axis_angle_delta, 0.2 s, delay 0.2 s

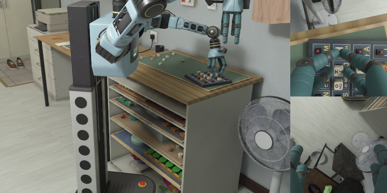R 493 -240 397, 0 0 -100, 0 100 0, 112, tips 19 -66 131, 19 66 131, -19 66 131, -19 -66 131. L 516 360 66, 18 -28 -94, -84 -54 0, 0, tips 19 8 130, 19 -5 130, -19 -15 131, -19 15 131. Base. Camera 377 -1387 636, -14 91 -39, 99 15 1

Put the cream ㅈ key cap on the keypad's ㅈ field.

right position: 0.0 0.0 0.0; rotation: 0.38 0.91 -0.18 0.1
left position: 0.0 0.0 -0.2; rotation: -0.38 -0.57 -0.73 0.7; thumb: 0.0 -0.1 -0.1; index: 0.0 0.3 -0.2; middle: 0.0 0.5 -0.2; ring: 0.0 -0.5 -0.2
